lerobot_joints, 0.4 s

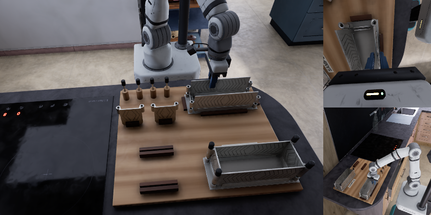R joints -26 5 118 0 57 -64, 422 180 86, 0 0 -100, -100 0 0, 15. Torso joints 555. Base. Camera 990 -39 626, -65 3 -76, 8 100 -2
{"j1.pos": -26.3, "j2.pos": 5.3, "j3.pos": 117.9, "j4.pos": 0.1, "j5.pos": 57.1, "j6.pos": -63.7, "grip.pos": 14, "t1.pos": 555.1, "forward.pos": 0.0, "left.pos": 0.0, "turn_left.pos": 0.0}

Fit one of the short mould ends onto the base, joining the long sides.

{"j1.pos": -26.3, "j2.pos": 4.9, "j3.pos": 117.5, "j4.pos": 0.1, "j5.pos": 57.8, "j6.pos": -63.7, "grip.pos": 18, "t1.pos": 555.2, "forward.pos": 0.2, "left.pos": 0.0, "turn_left.pos": 0.0}
